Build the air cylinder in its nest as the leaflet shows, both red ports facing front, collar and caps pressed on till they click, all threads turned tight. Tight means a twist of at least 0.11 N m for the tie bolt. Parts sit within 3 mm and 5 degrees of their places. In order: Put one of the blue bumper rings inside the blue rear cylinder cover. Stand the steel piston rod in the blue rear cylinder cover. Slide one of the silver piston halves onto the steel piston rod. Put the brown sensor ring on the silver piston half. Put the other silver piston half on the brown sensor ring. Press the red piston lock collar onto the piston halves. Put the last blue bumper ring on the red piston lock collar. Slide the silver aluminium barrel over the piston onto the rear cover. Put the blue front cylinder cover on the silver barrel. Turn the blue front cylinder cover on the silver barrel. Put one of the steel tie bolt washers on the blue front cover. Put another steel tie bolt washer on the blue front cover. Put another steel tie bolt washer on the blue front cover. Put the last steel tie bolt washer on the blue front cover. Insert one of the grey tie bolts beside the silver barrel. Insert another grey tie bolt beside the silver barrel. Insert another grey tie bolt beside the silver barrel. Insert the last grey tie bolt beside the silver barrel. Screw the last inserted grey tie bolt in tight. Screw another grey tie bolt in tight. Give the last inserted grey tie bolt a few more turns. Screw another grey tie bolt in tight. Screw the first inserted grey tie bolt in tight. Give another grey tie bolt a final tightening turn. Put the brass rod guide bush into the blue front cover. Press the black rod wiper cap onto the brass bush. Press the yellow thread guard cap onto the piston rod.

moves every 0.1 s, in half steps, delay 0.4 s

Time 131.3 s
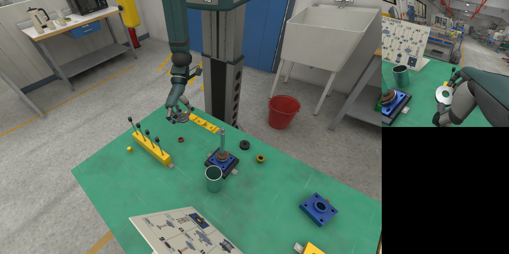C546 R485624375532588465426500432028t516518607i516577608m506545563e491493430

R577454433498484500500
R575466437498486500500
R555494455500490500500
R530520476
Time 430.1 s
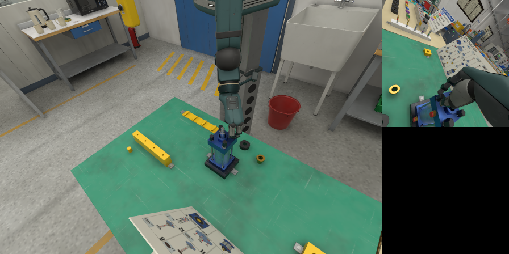C546 R526618348500600500496500400000t507537625i524555626m506545571e524484410

hold
Rt504500500i498501500
Rt503497500i499503500
Rt502496500i499505500
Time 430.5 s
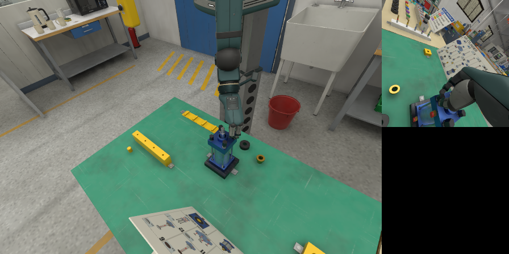C546 R526619348500600500496500400001t511535625i519557625m506545571e524484410

Rt499496500i501504500
Rt494499500i506502500
Rt489502500i510498500
Rt488506500i511495500
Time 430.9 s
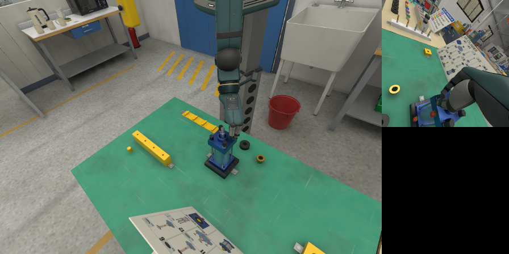C546 R526619348500600500496500400004t515533625i516559626m506545571e524484410

Rt493507500i507494500
Rt500508499i501492499
Rt506509499i496490498
Rt508509498i495490497
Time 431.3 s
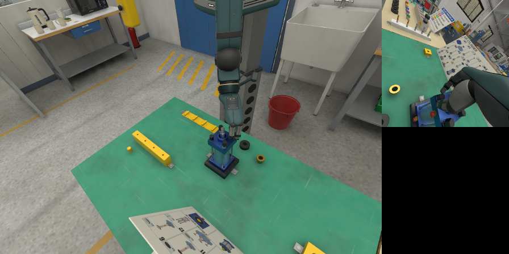C546 R526619348500600500496500400008t511530625i521563626m506545571e524484410

R500500500t508506500i496495499
Rt508505499
Rt508505499i496495498
Rt508506498i496495497
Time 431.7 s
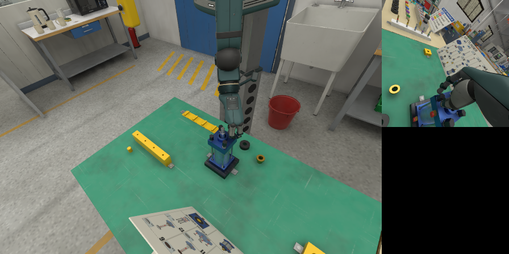C546 R526619348500600500496500400000t505538624i526554625m506545571e524484410

Rt509507498i496494497
Rt509507497i496494497
Rt509508497i496493497
Rt508509497
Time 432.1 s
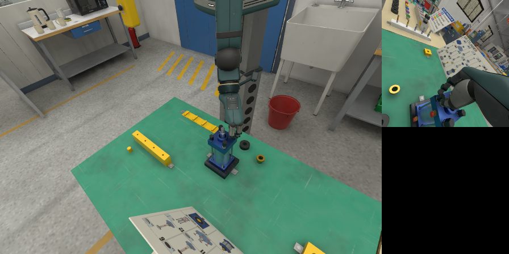C546 R526619348500600500496500400000t507537625i524555626m506545571e524484410

hold
Rt503499500i499502500
Rt502496500i499505500
Rt501495500
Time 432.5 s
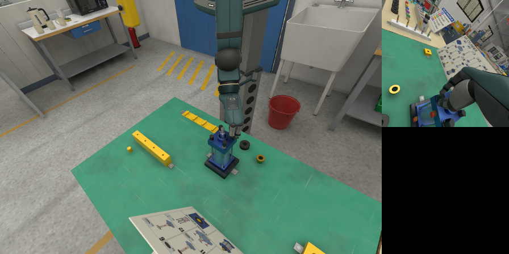C546 R526619348500600500496500400001t511535625i519557626m506545571e524484410

Rt496497500i504503500
Rt491501500i509500500
Rt488505500i512496500
Rt490507500i509494500
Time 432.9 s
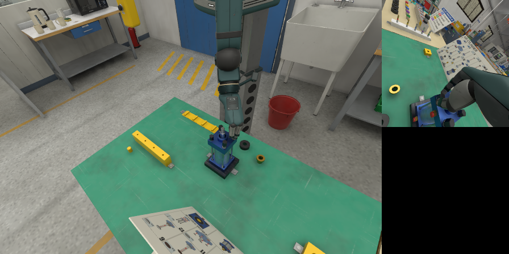C546 R526619348500600500496500400004t515533625i516559626m506545571e524484410

Rt496507499i503493499
Rt503509499i497491498
Rt508510499i495490498
Rt509506500i496494499
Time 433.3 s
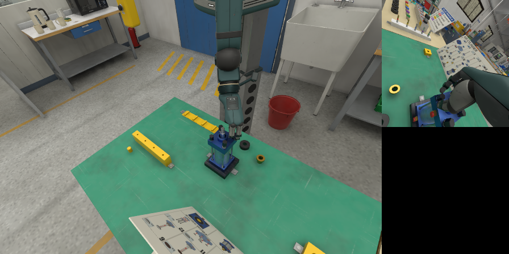C546 R526619348500600500496500400007t508531625i524562626m506545571e524484410

hold
Rt508505499i496495498
Rt508505498i496495497
Rt509506498i496495497
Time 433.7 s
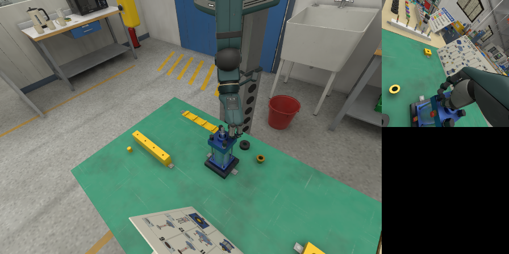C546 R526619348500600500496500400000t505539624i525554625m506545571e524484410

Rt509507497i496494497
Rt509508497i496493497
Rt509508497
hold
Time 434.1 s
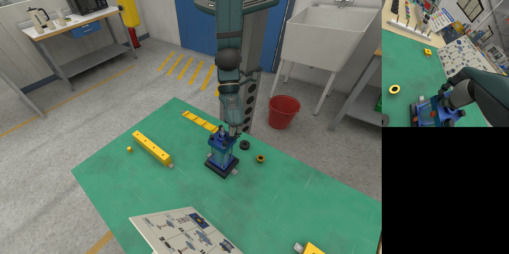C546 R526619348500600500496500400000t507537625i522555626m506545571e524484410

Rt504500500i499501500
Rt503497500i499504500
Rt502496500i499505500
Rt499497500i502504500
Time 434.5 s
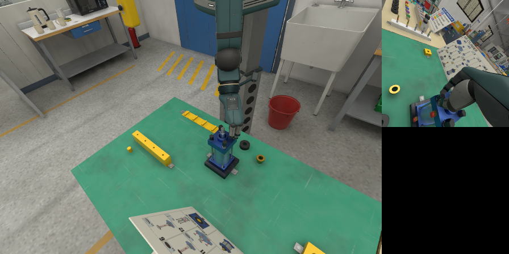C546 R526619348500600500496500400002t512534625i517558625m506545571e525484410

Rt493499500i507501500
Rt488503500i510497500
Rt488506500i510494500
Rt494507500i506494500
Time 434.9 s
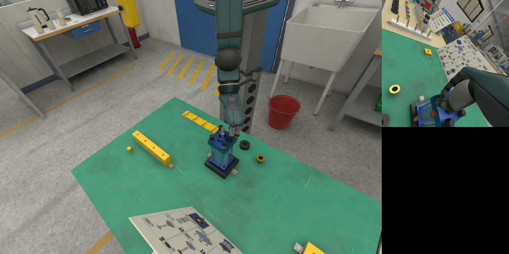C546 R526619348500600500496500400006t516532625i516561625m506545571e524484410

Rt501508499i500492499
Rt507510499i496490498
Rt508509498i495491497
Rt508505499i496495498
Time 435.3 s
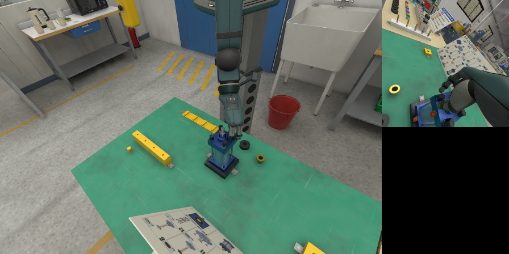C546 R526619348500600500496500400005t506532625i525560626m506545571e524484410

Rt508505499
Rt508505499i496495498
Rt509506498
Rt510506498i496495497
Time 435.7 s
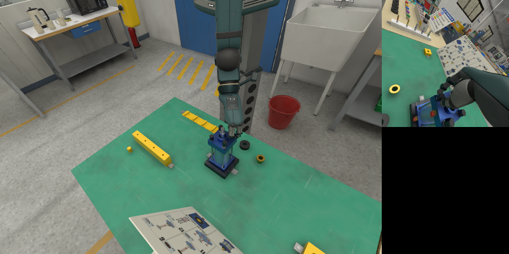C546 R526619348500600500496500400000t505539625i525553625m506545571e524484410

Ri496494497
Rt510508497i496493497
hold
hold
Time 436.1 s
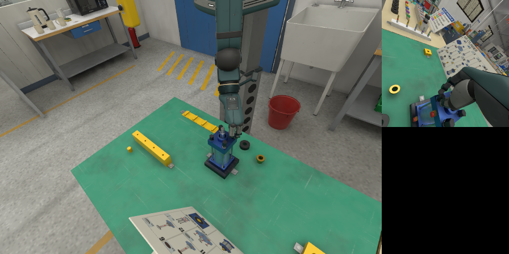C546 R526619348500600500496500400000t507537625i522556626m506545571e525484410

Rt504498500i498503500
Rt503495500i498505500
Rt502496500i500505500
Rt496498500i505503500
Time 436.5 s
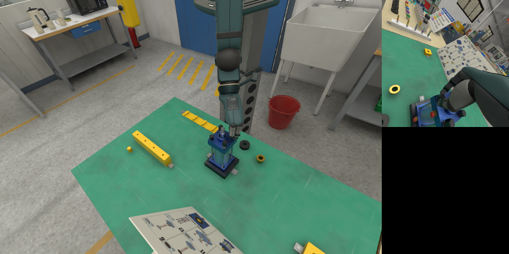C546 R526619348500600500496500400002t512534624i517558625m506545571e525484410

Rt490502500i510499500
Rt487505500i511495500
Rt491507500i508494500
Rt498508500i502493499
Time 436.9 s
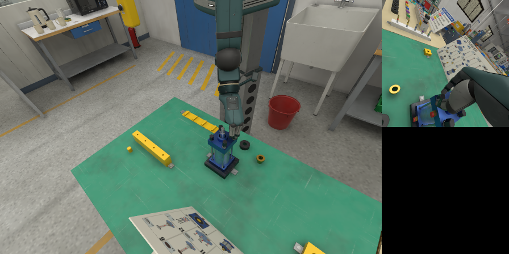C546 R526619348500600500496500400007t516531624i515561626m506545571e524484410

Rt505509499i497491498
Rt508510499i495490498
R500500500t509506499i496494498
Ri496495498
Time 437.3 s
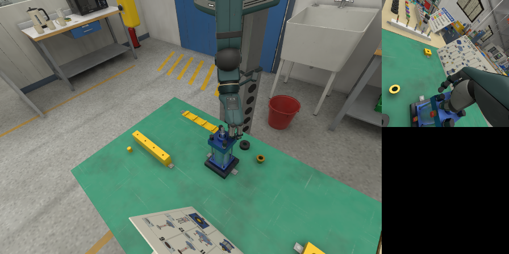C546 R526619348500600500496500400003t504534625i527559626m506545571e524484410

Rt509505499
Rt510505499i496495498
Rt510506498i496495497
Rt511507497i496494497
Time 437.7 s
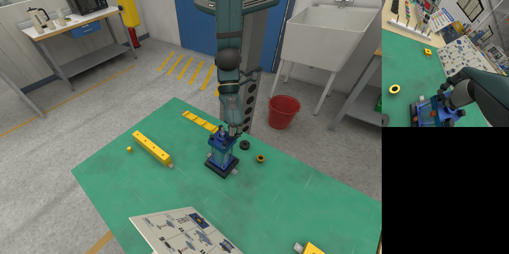C546 R526619348500600500496500400000t505538625i525554626m506545571e524484410

Ri496494497
Rt511508498
Rt510509498
Rt507499500i498502500
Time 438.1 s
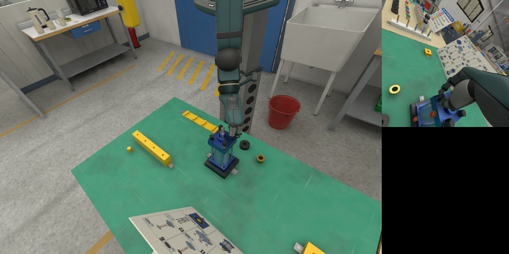C546 R526619348500600500496500400000t507536625i522555626m506545571e525484410

Rt507496500i498505500
Rt505496500i498505500
Rt498498500i502503500
Rt491500500i507500500
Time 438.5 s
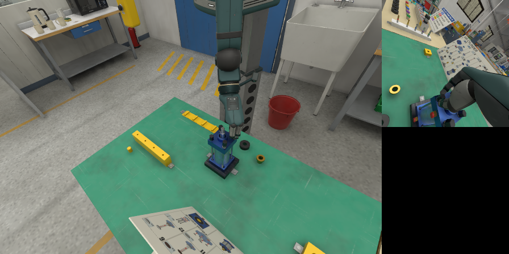C546 R526619348500600500496500400002t510534624i517558625m506545571e525485410

Rt488504500i511497500
Rt489506500i510495500
Rt496507500i505493500
Rt503509500i499491499
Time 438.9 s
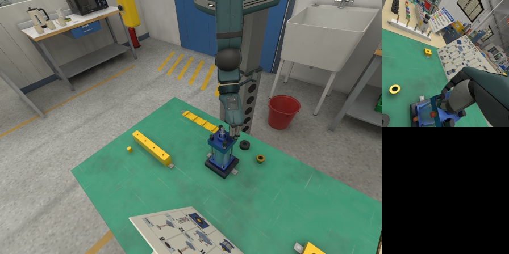C546 R526619348500600500496500400008t516530624i516562625m506545571e524484410

Rt508510499i495490498
Rt509506499
Ri496494498
Rt508505499
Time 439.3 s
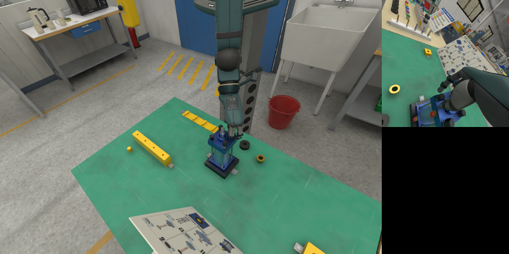C546 R526619348500600500496500400002t503535625i528558626m506545571e524484410

Ri496494497
Rt508507498i496494497
Rt509507498i496494497
Rt510507497i496493497
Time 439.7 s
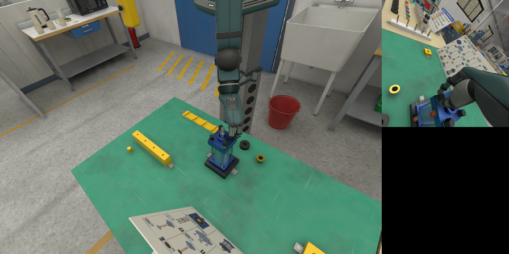C546 R526619348500600500496500400000t507537625i525555626m506545571e524484410

Ri496493497
Rt509509497
Rt507500500i498501500
Rt506497500i499504500
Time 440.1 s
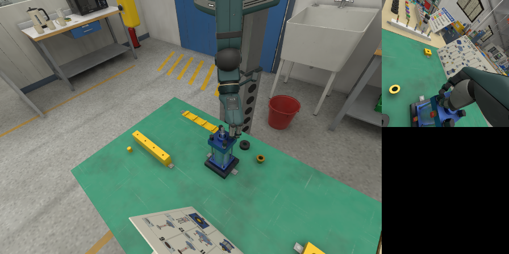C546 R526619348500600500496500400000t509536625i521557626m506545571e524484410

Rt506496500i499505500
Rt501497500i501504500
Rt494499500i505501500
Rt489502500i510498500
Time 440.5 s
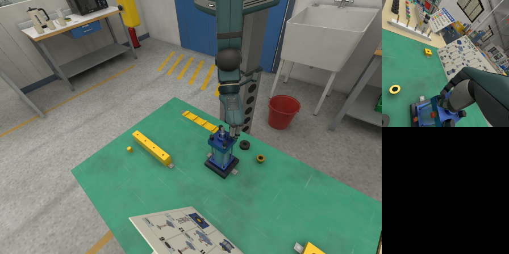C546 R526619348500600500496500400003t511534625i516558626m506545571e525485410

Rt488506500i511495500
Rt492507500i507494500
Rt500508499i501492499
Rt506510499i496490498
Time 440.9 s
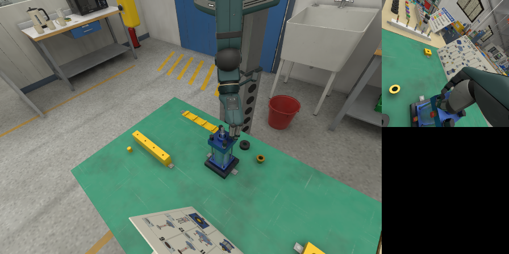C546 R526619348500600500496500400009t515530625i517563626m506545571e524484410

Rt508510498i495490497
Rt508506499i496494498
Ri496494498
Rt508506499
